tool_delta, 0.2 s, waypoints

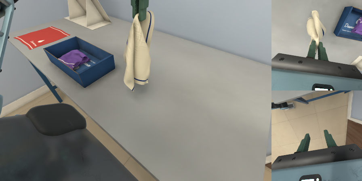R 418 221 -31, 1 100 1, 65 -1 76, 46. L 9 100 362, -1 99 11, -77 -8 64, 10. Base. Head 40 47. Camera 373, 0 73 68, 100 0 0

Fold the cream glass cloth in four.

R500500500499500500500 L487418494508507501496 B500500500 E495501
